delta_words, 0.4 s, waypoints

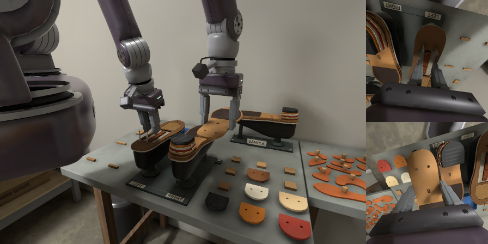R 89 161 473, -2 100 0, -87 -1 49, 64. L -98 207 555, 10 97 23, -90 -1 44, 24. Base. Camera 359, 0 32 95, 100 1 0

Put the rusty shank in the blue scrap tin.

R left 1 tipaway 0 close 10 L down 5 near 3 tipaway 0 B500500500
